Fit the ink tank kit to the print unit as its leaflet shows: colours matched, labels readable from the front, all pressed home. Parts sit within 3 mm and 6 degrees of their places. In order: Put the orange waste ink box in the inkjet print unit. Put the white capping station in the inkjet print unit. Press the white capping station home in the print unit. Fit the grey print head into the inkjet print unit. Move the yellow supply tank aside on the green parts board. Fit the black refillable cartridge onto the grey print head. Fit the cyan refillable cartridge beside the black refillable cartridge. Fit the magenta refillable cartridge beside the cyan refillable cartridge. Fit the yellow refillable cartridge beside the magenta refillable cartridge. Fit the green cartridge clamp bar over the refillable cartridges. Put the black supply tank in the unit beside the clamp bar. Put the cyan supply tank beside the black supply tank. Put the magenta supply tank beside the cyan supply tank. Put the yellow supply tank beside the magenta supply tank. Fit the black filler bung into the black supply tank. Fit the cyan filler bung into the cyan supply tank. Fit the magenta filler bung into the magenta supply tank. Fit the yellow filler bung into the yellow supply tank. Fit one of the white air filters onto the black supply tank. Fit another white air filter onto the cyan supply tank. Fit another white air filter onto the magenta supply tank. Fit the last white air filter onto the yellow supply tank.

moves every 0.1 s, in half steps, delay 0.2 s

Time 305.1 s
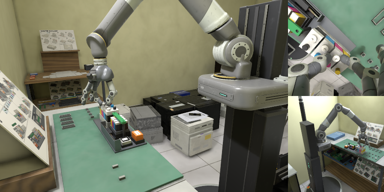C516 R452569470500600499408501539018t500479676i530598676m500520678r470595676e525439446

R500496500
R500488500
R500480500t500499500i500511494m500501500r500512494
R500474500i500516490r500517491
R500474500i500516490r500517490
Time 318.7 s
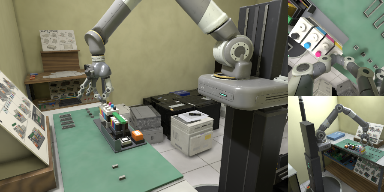C516 R448567478500600500408500539000t500491674i530609668m500506676r470606671e523441449

R501516497i500507496r500508495
Ri500508495r500508495
R502516499i500506496m500496499r500506496
Rt500503500i500504497r500504497
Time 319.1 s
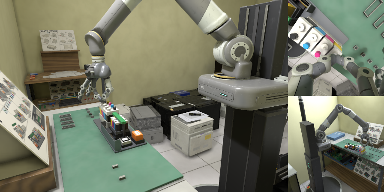C516 R448568478499600500408499539000t500491674i530612667m500506676r470612667e523441449

Rr500504497
hold
R500510500t500499501i500502499m500499500r500502498
R500498500t500488502i500504497m500511502r500503497
R500482500t500476502i500506495m500525502r500505496
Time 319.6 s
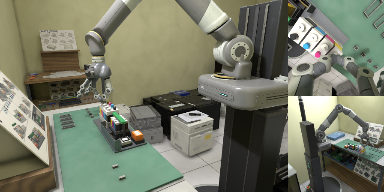C516 R448567478499600500408499539000t500491674i530617663m500506676r470619662e523441449

R502462499t500475501i500505495m500528501r500507494
R503442497t500480500i500505496m500520500r500508493
R510432492t500489500i500505496r500505496
R517430488i500505496r500502498
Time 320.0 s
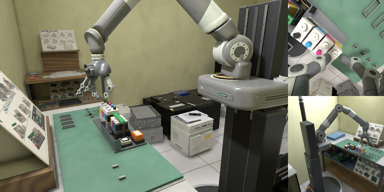C516 R448563478500600500408500539029t500473676i530620661m500526678r470620661e525440449

R528430482i500502498
R532436476
R534444476
R530458477
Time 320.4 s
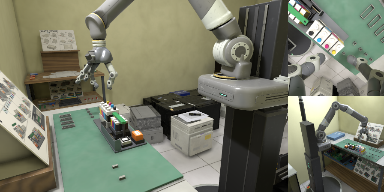C516 R451548475499600500408499539049t500463676i530624657m500536678r470625657e535432447

R520474485
R510488492
R503496497
hold
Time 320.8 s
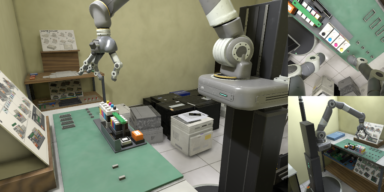C516 R458538470499600500408499539050t500463676i530625657m500536678r470625657e544427446

hold
hold
hold
hold
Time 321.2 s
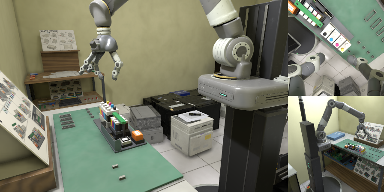C516 R458538470500600500408500539050t500463676i530625657m500536678r470625657e545427446

hold
hold
hold
hold
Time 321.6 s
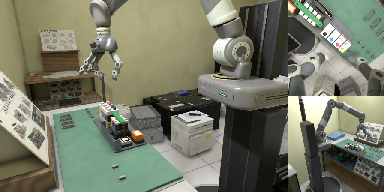C516 R458538470500600500408500539050t500463676i530625657m500536678r470625657e545427446

done
